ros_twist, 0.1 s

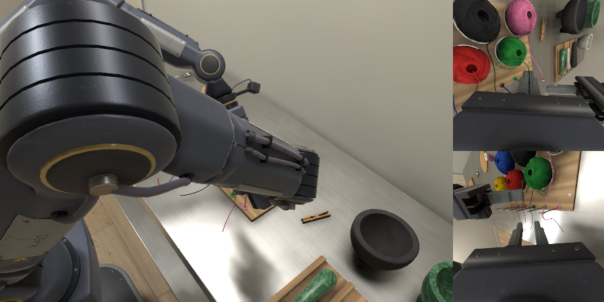R 464 -221 128, 16 68 -72, -2 -72 -69, 24. L 532 -175 107, -2 -65 -76, -28 -72 63, 1. Camera 158 -535 609, 48 55 -68, 77 -64 3

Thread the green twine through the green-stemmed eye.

right_twist: {linear: {x: 0.000, y: -0.001, z: 0.000}, angular: {x: 0.00, y: 0.00, z: 0.00}}
right_gripper: {position: 0.024}
left_twist: {linear: {x: 0.003, y: -0.006, z: -0.002}, angular: {x: 0.00, y: 0.00, z: 0.00}}
left_gripper: {position: 0.004}
